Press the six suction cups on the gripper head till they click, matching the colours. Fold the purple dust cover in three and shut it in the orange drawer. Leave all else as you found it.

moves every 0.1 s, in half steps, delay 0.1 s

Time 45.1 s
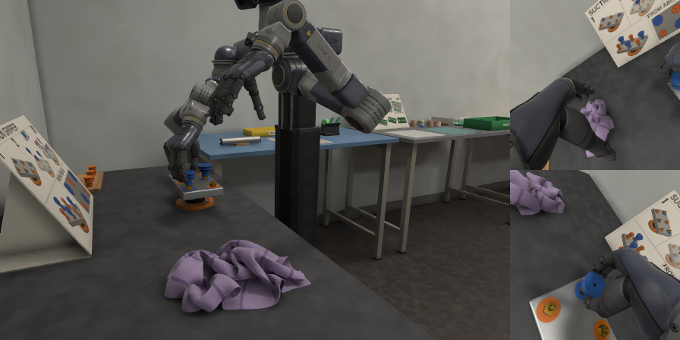C514 R460562478504600494453497412027t514525624i525568625m506566625r490543556l478542551e437537572 L496519443500600501584500554096t515512623i521394624m504394625r487393622l472396602e574518474

R504494505
R503498503
R503504503
R503508503
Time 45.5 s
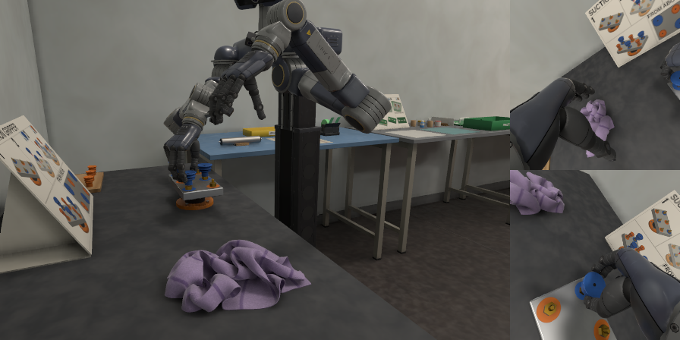C514 R460562478503600494453496412027t514525624i524568625m506566625r490543556l478542551e437537572 L496519443500600500584500554096t515512623i521394624m504394625r487393622l472396602e575518474

R501512504
R501514502
R501518502
R501520502503500501500
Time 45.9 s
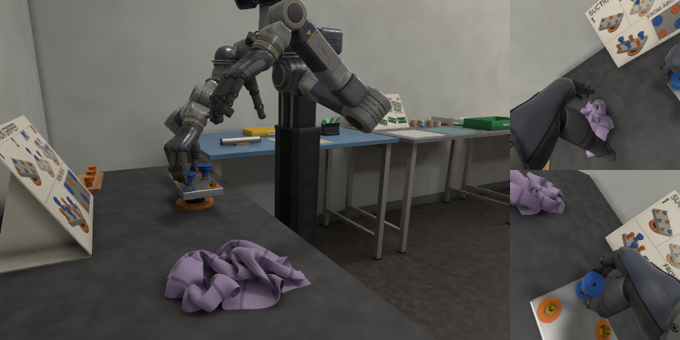C514 R460563478503600493453496412027t514525624i524568625m506566624r490543556l478542551e437537572 L497519443500600500584500554096t515512623i521394624m504394625r487393622l472396602e575518474

R501522502504500501500t506534488
R499522504506500500500
R499522504t505534487i497482495m499485494
R499524504506500498500
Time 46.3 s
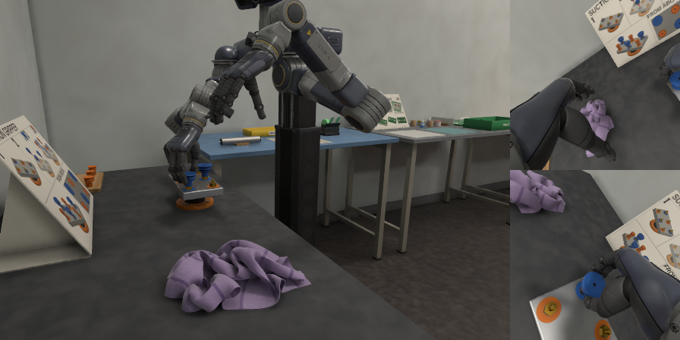C514 R460563478503600495453497412027t514525624i524568625m506566624r490543556l478542551e437537572 L496519443500600500584500554096t515512623i521394624m504394625r487393622l472396602e574518474

hold
R500524506506500500500
R500500500500500500500
L500500500
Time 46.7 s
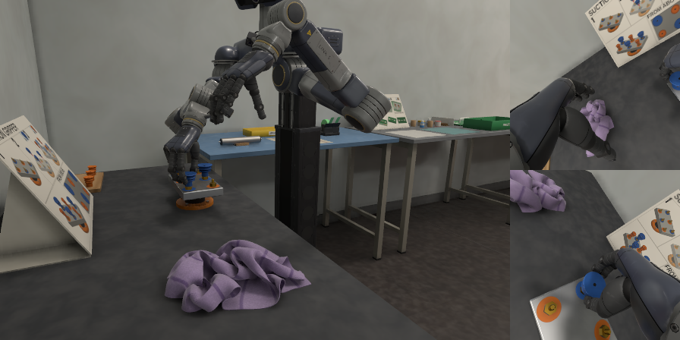C514 R460563478503600496454498411027t514525624i524568625m505566624r490543556l478542551e437537571 L497519443500600500584500554096t515512623i521394624m504394625r487393622l472396602e574518474

hold
hold
hold
Rt502518496i499491498m500493498
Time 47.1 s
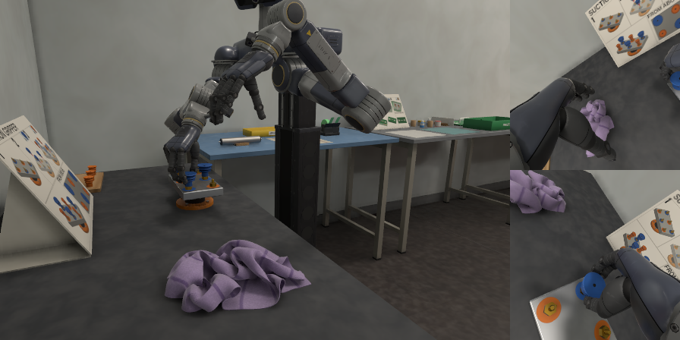C514 R460563478504600495454497411027t513524624i524568625m505565624r490543556l478542551e437537572 L496519443500600500584500554096t515512623i521394624m504394625r487393622l472396602e574518474

R499500503t501500500i500499500m500499500
R499498503t500499500i500501500m500501500
Rt500498500i500503500m500503500
R501498502t500498500i500504500m500504500
R501494504t500494500i500508500m500509500r500499502l500499501
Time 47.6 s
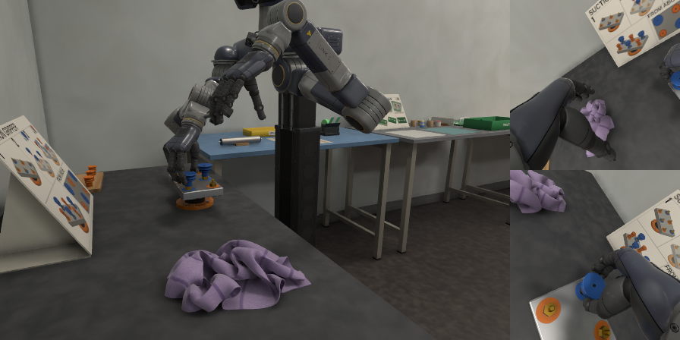C514 R459563477504600496454498411033t513521624i524570626m505568624r490543556l478542551e437537572 L496519443500600500584500554096t515512623i521394624m504394625r487393622l472396602e575518474

R499476504t501488500i500511500m500513501r500499504l501497503
R496456506t501497500i500503500m501505501l501498505
R473452525t501501500r500499506l500499503
R449460546501502502500m501498500r500499505l500500502
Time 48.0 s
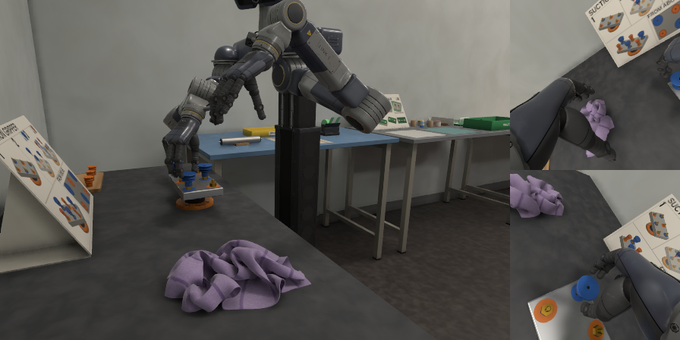C514 R459557478504600495454497411050t514513624i524578626m506578625r490541560l479539555e437535571 L497519443500600500584500554096t515512623i521394624m504394625r487393622l472396602e575518474

R432476563t501503500r500499505l500500503e460508547
R425492570502502499500r500500502e459516557
R423500570502504499500r500500502l500500503e465520562
R423500569503504501500
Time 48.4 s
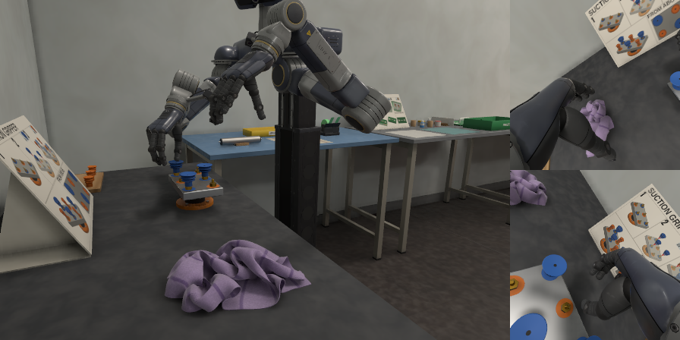C514 R443553492503600496452498412044t515517624i524576626m506576625r490540565l478539558e428537581 L496519443500600500584500554096t515512623i521394624m504394625r487393622l472396602e575518474

R423498569
R425500570503502501500l501500501
R423498570
R423498570501504502500e483510564
